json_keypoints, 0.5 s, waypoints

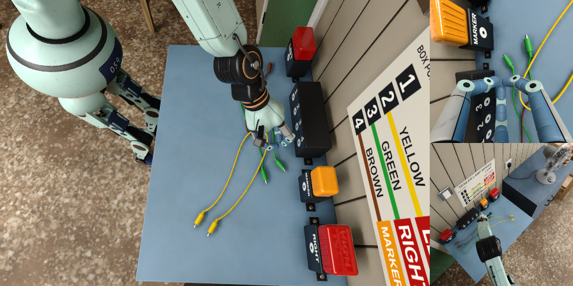R 634 -214 66, 55 -21 -81, -72 38 -59, 7, tips 0 -13 145, 10 5 144, -10 5 144. Base. Camera 515 -482 628, -8 38 -92, 98 20 0
{"arm": {"points": [568.2, -188.7, 162.8, 643.9, -218.9, 73.6, 624.5, -208.7, 57.8], "thumb": [0.0, -12.9, 144.7], "index": [9.6, 4.8, 144.3], "middle": [-9.6, 5.2, 144.1]}, "base": [0.0, 0.0, 0.000]}

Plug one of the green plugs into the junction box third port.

{"arm": {"points": [542.6, -184.4, 153.2, 630.4, -183.3, 70.6, 614.1, -179.8, 56.3], "thumb": [0.0, -9.8, 146.4], "index": [6.7, 4.0, 146.7], "middle": [-7.7, 4.3, 146.5]}}
